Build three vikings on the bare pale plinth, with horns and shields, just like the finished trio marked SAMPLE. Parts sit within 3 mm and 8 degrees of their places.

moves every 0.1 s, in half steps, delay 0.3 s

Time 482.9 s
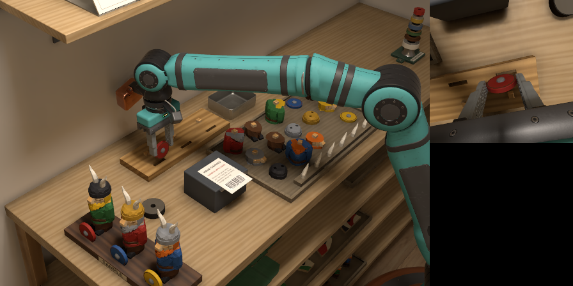C537 R473747560504600497434501425049

R503498499
hold
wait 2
R504496502
hold
hold
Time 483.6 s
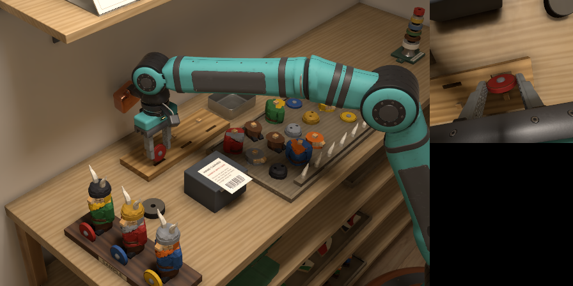C537 R472748560504600497434500425049

R504500500503500504500
R504502500505502507500
R504504500
R504504500
R504506500
R503508499
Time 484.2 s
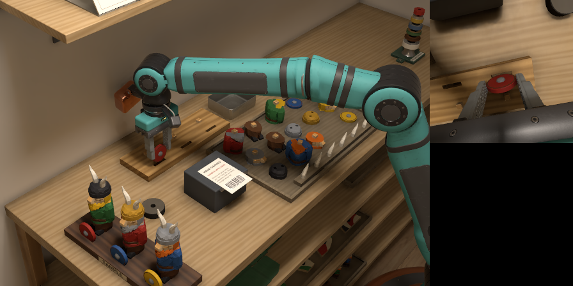C537 R473748560501600499434500425049

R503506499
R503506499
hold
hold
hold
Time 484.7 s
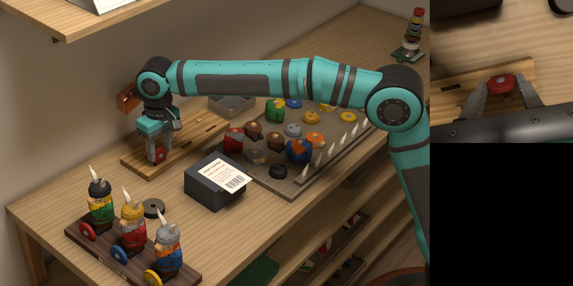C537 R473750560501600499434500425049

hold
R502500501500500500490
R502502501
R502504501
R503504499
hold
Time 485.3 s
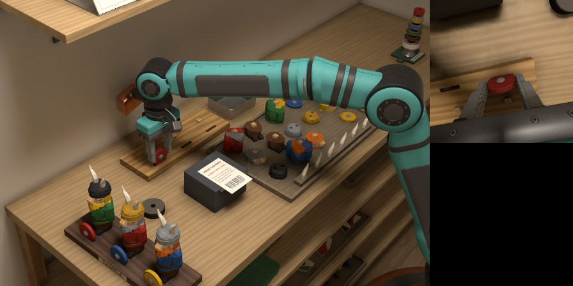C537 R473751560501600499434500425048

R503500499500500500512
hold
hold
hold
R503494499
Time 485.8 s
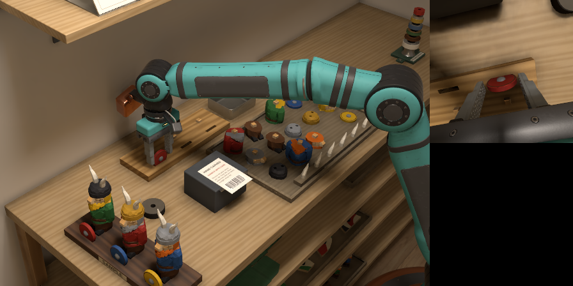C537 R473752560501600499434500425060

R503484499
R504470500
R507452504
R513438509502498501500
R527436518502496501500
R543446531500494500500
